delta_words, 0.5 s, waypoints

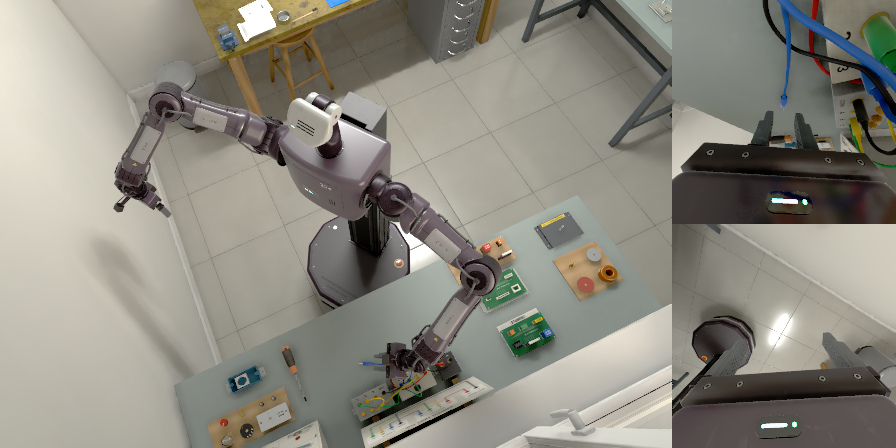R -804 1517 733, 0 100 0, -84 0 54, 110. L -7 1666 186, -62 79 4, -7 0 -100, 30. Base. Camera 1729, -8 92 39, 100 9 0

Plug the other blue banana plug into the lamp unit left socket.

R left 1 down 1 tipaway 0 L left 31 down 43 away 4 ccw 1 close 4 B500500500
